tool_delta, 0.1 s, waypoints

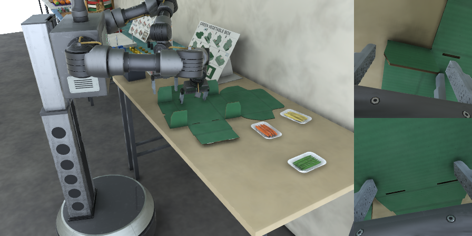R 58 677 1389, -12 90 41, -96 -1 -26, 110. L -79 630 1408, 0 100 0, 96 0 27, 100. Base. Camera 1517, -2 49 87, 100 3 0

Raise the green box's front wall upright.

R505500511501499499500 L500500512500500500500 B500500500
